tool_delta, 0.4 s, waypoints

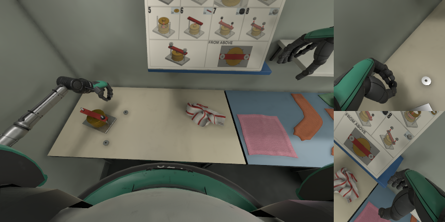R 394 238 325, -1 100 0, -14 0 99, 65, tips 15 7 124, 21 86 126, 4 86 125, -13 87 122, -28 89 109. L -335 523 444, 0 100 0, -29 0 -96, 13, tips 15 -30 124, 24 -59 125, 6 -57 125, -10 -42 56, -22 -42 51. Base. Head 2 55. Camera 1431, 0 83 55, 100 0 0

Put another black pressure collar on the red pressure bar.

R500500500t500500500i500500500m500500500r500501500l500500500 L408575483500500500487t501488497i499506498m499506498r500500500l500500500 B500500500
